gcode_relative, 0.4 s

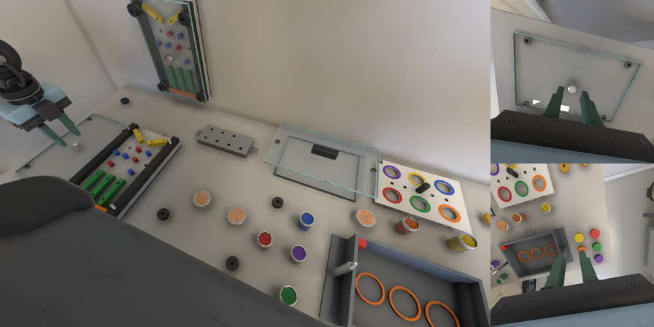R 372 -367 182, 0 0 -100, 0 -100 0, 26. L 362 608 48, 0 0 -100, 100 1 0, 32. Base. Camera 209 30 429, 55 24 -80, 40 -91 0

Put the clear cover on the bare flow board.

T2 G91 G1 X-0.5 Y-0.5 Z-23.1 A0.0 B0.0 C-0.3 S31.8
